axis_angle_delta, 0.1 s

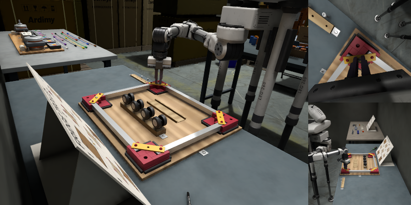R 528 -126 47, 0 0 -100, -91 42 0, 10. Base. Camera 917 779 420, -34 -83 -45, -93 36 5

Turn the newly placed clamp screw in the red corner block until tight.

rotation: 0.00 0.00 -1.00 28.5; gripper: 0.0
base: 0.0 0.0 0.0
